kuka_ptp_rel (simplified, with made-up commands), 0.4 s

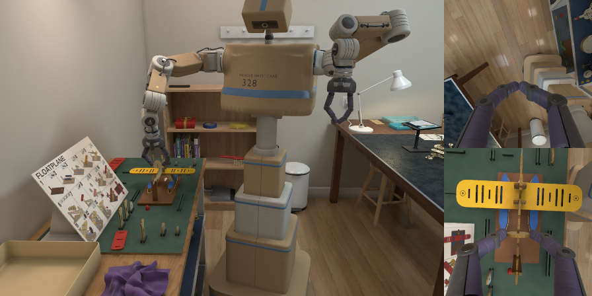R joints 90 28 -128 62 -76 23 15, 375 -394 156, -32 -11 -94, -31 95 0, 33, tips 0 -25 146, 0 25 146. L joints 131 46 -115 115 -84 27 -115, 347 321 393, 0 0 -100, 0 -100 0, 0, tips 0 9 145, 0 -5 146. Torso joints 607. Base. Camera 1557 320 667, -90 -32 -31, -33 94 -1

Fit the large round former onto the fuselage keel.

R: PTP_REL {A1 -1.08, A2 -0.17, A3 -0.17, A4 -1.04, A5 0.71, A6 0.33, A7 -0.62}
R: GRIP(18.5)
L: GRIP(0.2)
